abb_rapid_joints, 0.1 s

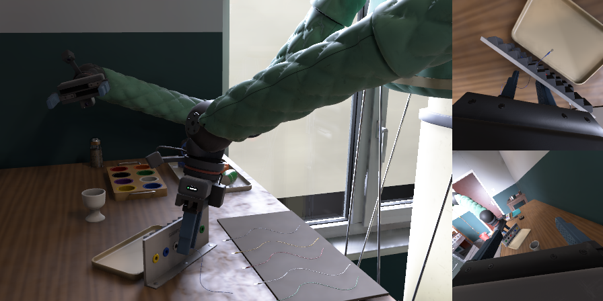R joints 22 23 2 88 101 -74 127, 859 -303 244, 38 92 -7, 89 -38 -23, 110. L joints 82 36 -113 100 -120 62 38, 779 146 47, 25 5 -97, -59 -78 -19, 36. Torso joints 814. Camera 1098 891 431, -45 -85 -26, -88 47 1
T_ROB_R: MoveAbsJ [22.4,23.1,2.3,87.7,100.9,-73.8,126.5], vmax, fine, tool0;
T_ROB_R: g_MoveTo 110.0;
T_ROB_L: MoveAbsJ [81.7,36.3,-113.2,100.3,-120.0,61.9,38.3], vmax, fine, tool0;
T_ROB_L: g_MoveTo 35.8;
Set_torso [813.9];

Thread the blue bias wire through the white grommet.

T_ROB_R: MoveAbsJ [22.4,23.1,2.2,87.8,100.9,-73.7,126.6], vmax, fine, tool0;
T_ROB_L: MoveAbsJ [82.0,37.2,-114.2,100.3,-119.6,58.1,30.1], vmax, fine, tool0;
